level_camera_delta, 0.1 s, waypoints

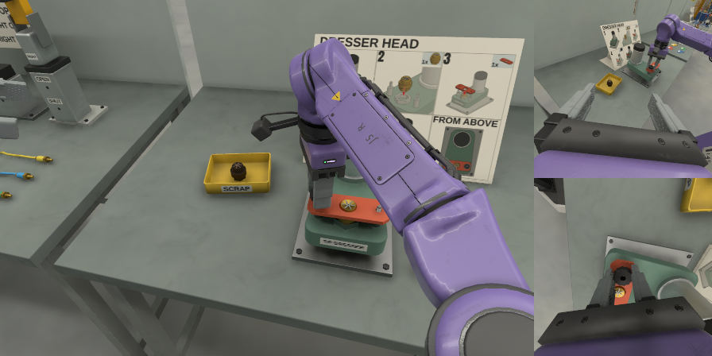R 61 404 406, 0 100 0, -12 0 99, 31. L -378 220 420, 85 38 35, 36 5 -93, 94. Base. Camera 1391, -5 67 74, 100 7 0

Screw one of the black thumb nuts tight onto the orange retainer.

R501501500501571500494 L500500501 B500500500
